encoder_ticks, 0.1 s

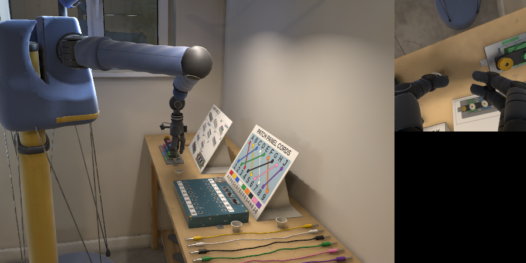R joints 91 58 -115 132 -72 -15 110, 507 -306 945, 0 0 -100, 61 79 0, 44, tips 0 -34 158, 15 33 160, -15 32 160. Torso joints 845. Base. Camera -226 -1920 1566, 45 85 -27, 89 -46 2
3086,2704,744,3552,1229,1874,3296,44,0,-34,158,15,33,160,-15,32,160,845,0,0,2048

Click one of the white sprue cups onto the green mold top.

3080,2765,730,3546,1242,1861,3223,43,0,-33,159,15,33,160,-15,32,160,848,0,0,2048
